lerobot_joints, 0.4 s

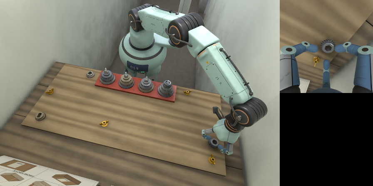R joints -43 56 48 -7 69 -45, 477 457 50, 0 0 -100, 1 100 0, 46, tips 0 -31 133, 27 15 133, -27 15 133. Torso joints 209. Base. Camera 805 176 730, -58 -11 -81, -24 97 3
{"j1.pos": -42.5, "j2.pos": 55.5, "j3.pos": 47.6, "j4.pos": -7.2, "j5.pos": 69.4, "j6.pos": -44.6, "grip.pos": 32, "thumb_x.pos": 0.0, "thumb_y.pos": -31.0, "thumb_z.pos": 132.6, "index_x.pos": 27.0, "index_y.pos": 15.5, "index_z.pos": 132.8, "middle_x.pos": -26.5, "middle_y.pos": 15.2, "middle_z.pos": 132.9, "t1.pos": 209.0, "forward.pos": 0.0, "left.pos": 0.0, "turn_left.pos": 0.0}

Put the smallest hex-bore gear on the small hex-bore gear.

{"j1.pos": -42.7, "j2.pos": 56.2, "j3.pos": 48.3, "j4.pos": -7.6, "j5.pos": 67.5, "j6.pos": -44.6, "grip.pos": 31, "thumb_x.pos": 0.0, "thumb_y.pos": -29.0, "thumb_z.pos": 132.6, "index_x.pos": 24.5, "index_y.pos": 13.9, "index_z.pos": 132.9, "middle_x.pos": -24.0, "middle_y.pos": 13.7, "middle_z.pos": 133.0, "t1.pos": 209.0, "forward.pos": -0.1, "left.pos": -0.1, "turn_left.pos": 0.0}
